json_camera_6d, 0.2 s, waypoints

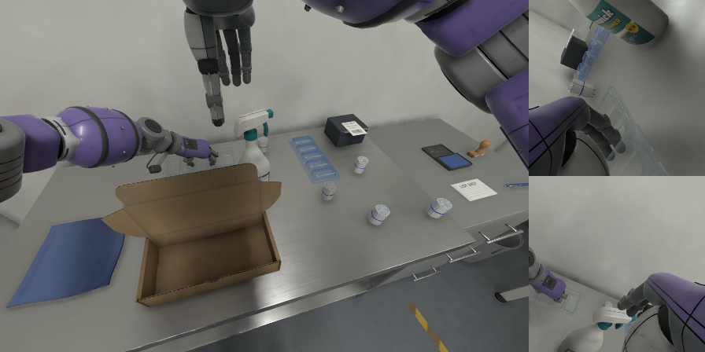R -56 -115 274, 0 68 73, 0 -73 68, 96, tips 15 -12 123, 21 106 124, 4 106 125, -13 107 122. L -216 -49 694, -11 30 95, -97 18 -17, 49, tips 15 -9 124, 24 -72 125, 7 -72 125, -10 -40 63. Base. Head 0 47. Camera 497, 0 -68 -73
{"right": {"position": [-0.056, -0.115, 0.274], "rotation": [-1.000, -0.003, -0.001, 0.001, -0.731, 0.683], "gripper": 0.096, "thumb": [0.015, -0.012, 0.123], "index": [0.021, 0.106, 0.124], "middle": [0.004, 0.106, 0.125], "ring": [-0.013, 0.107, 0.122]}, "left": {"position": [-0.216, -0.049, 0.694], "rotation": [0.217, 0.937, -0.275, -0.970, 0.176, -0.165], "gripper": 0.049, "thumb": [0.015, -0.009, 0.124], "index": [0.024, -0.072, 0.125], "middle": [0.007, -0.072, 0.125], "ring": [-0.010, -0.040, 0.063]}, "base": [0.000, 0.000, 0.000], "head": [0.001, 0.819]}

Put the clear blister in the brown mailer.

{"right": {"position": [-0.056, -0.115, 0.273], "rotation": [-1.000, -0.003, -0.001, 0.001, -0.731, 0.682], "gripper": 0.096, "thumb": [0.015, -0.012, 0.123], "index": [0.021, 0.106, 0.124], "middle": [0.004, 0.106, 0.125], "ring": [-0.013, 0.107, 0.122]}, "left": {"position": [-0.216, -0.070, 0.673], "rotation": [0.217, 0.937, -0.275, -0.970, 0.176, -0.166], "gripper": 0.034, "thumb": [0.015, -0.020, 0.124], "index": [0.023, -0.065, 0.124], "middle": [0.006, -0.067, 0.123], "ring": [-0.010, -0.040, 0.061]}, "base": [0.000, 0.000, 0.000], "head": [0.002, 0.819]}
